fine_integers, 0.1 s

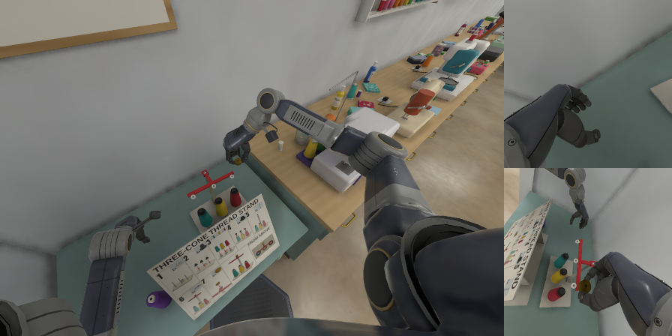R 513 -26 361, 0 1 -100, -8 100 1, 12, tips 15 27 124, 16 63 125, 7 45 63, -10 43 56, -22 42 51. L 369 351 187, 0 0 -100, -82 -57 0, 50, tips 15 -15 124, 21 -79 126, 4 -79 125, -12 -80 122, -27 -82 109. Base. Camera 108 -12 822, 61 -10 -78, -16 -99 0
51284,-2631,36099,-1305,31354,104,1197,1543,2683,12424,1602,6304,12539,666,4455,6284,-977,4265,5613,-2197,4168,5089,36933,35063,18741,27823,-14520,-7,4968,1504,-1461,12433,2095,-7928,12553,417,-7929,12517,-1241,-8000,12165,-2737,-8224,10939,0,0,0

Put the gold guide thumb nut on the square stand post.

52398,2634,36031,-2317,31223,61,0,1585,3644,12211,1719,5359,12278,665,4462,6284,-994,4207,5668,-2129,4083,5148,36946,35033,18771,27814,-14522,5,4997,1513,-1432,12436,2093,-7910,12554,411,-7948,12536,-1245,-7956,12162,-2736,-8227,10938,0,-2,0
